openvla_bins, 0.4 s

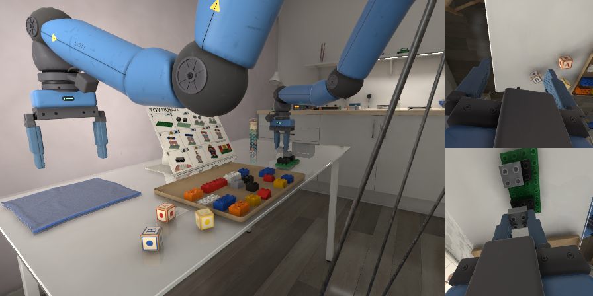R 259 -4 1055, 3 98 18, 78 9 -62, 30. L -287 16 464, 3 98 19, 71 -15 69, 94. Base. Camera 276, -3 -98 -19

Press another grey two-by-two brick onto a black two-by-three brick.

128 135 129 128 128 128 4 128 128 128 128 128 128 255 128 128 128
